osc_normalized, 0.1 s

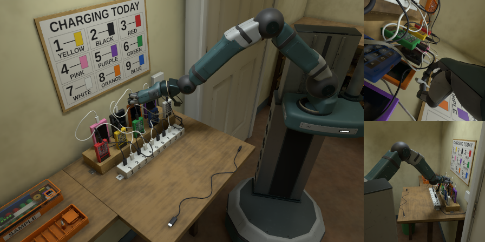R 198 -738 190, -40 -87 -27, 90 -43 5, 0, tips 18 35 107, 22 56 109, 7 45 63. Base. Camera 1083 -341 749, -79 -17 -59, -21 98 0

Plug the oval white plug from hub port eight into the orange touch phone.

[-0.003, -0.003, 0.005, -0.077, -0.006, 0.001, 1.00, 0.000, 0.000, 0.000, 0.000, 0.000, 0.000, 0.000, 0.000, 0.000, 0.000, 0.000, 0.000]
